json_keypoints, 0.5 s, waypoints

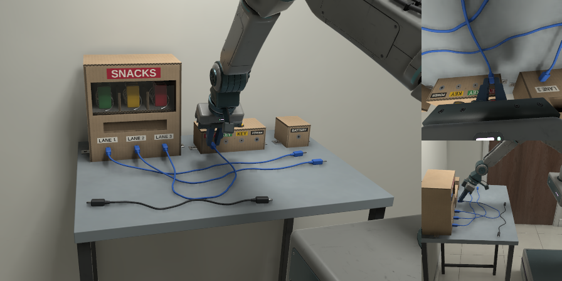R 745 163 49, 50 0 -87, 0 100 0, 12. Camera -286 460 441, 90 -26 -34, -26 -96 3
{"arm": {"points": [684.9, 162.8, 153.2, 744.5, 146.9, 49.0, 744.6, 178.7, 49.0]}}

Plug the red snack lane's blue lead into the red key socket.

{"arm": {"points": [690.4, 163.2, 152.9, 750.1, 153.2, 48.9, 750.2, 173.2, 48.9]}}
